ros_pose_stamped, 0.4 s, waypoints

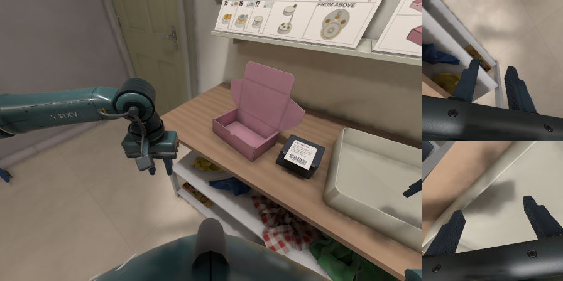R 246 -462 148, 7 -19 -98, 92 38 -1, 79. L 368 135 121, 0 2 -100, 1 100 2, 35. Base. Head 0 43. Camera 112 -1 468, 73 0 -68, 0 -100 0
right_pose: {position: {x: 0.2463, y: -0.4623, z: 0.1476}, orientation: {x: 0.552, y: 0.827, z: -0.061, w: 0.083}}
right_gripper: {position: 0.0789}
left_pose: {position: {x: 0.3682, y: 0.1348, z: 0.1214}, orientation: {x: 0.003, y: 1.000, z: 0.009, w: 0.002}}
left_gripper: {position: 0.0354}
base: {forward: 0.0000, left: 0.0000, turn_left: 0.000}
head: {pan: -0.002, tilt: 0.750}

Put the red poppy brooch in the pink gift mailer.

right_pose: {position: {x: 0.2464, y: -0.4620, z: 0.1477}, orientation: {x: 0.552, y: 0.827, z: -0.061, w: 0.084}}
left_pose: {position: {x: 0.3684, y: 0.1352, z: 0.1213}, orientation: {x: 0.003, y: 1.000, z: 0.009, w: 0.001}}
left_gripper: {position: 0.0359}
base: {forward: -0.0155, left: -0.0392, turn_left: 0.059}
